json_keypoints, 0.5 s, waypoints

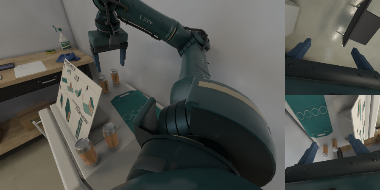R 366 -397 323, 23 -12 -97, 47 88 0, 85. L 390 545 295, 0 0 -100, 0 100 0, 110. Base. Head -63 38. Camera 68 -77 506, 36 -70 -61, -89 -45 0
{"right": {"points": [338.4, -382.4, 438.8, 341.2, -443.5, 323.0, 390.3, -350.7, 322.8]}, "left": {"points": [390.1, 545.4, 415.3, 390.3, 610.4, 295.3, 390.1, 480.4, 295.3]}, "base": [0.0, 0.0, 0.000], "head": [-1.100, 0.661]}

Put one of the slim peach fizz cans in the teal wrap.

{"right": {"points": [435.3, -497.6, 356.8, 445.3, -574.8, 251.4, 509.2, -491.4, 248.8]}, "left": {"points": [390.4, 545.4, 415.1, 390.5, 610.5, 295.2, 390.3, 480.5, 295.1]}, "head": [-1.097, 0.661]}
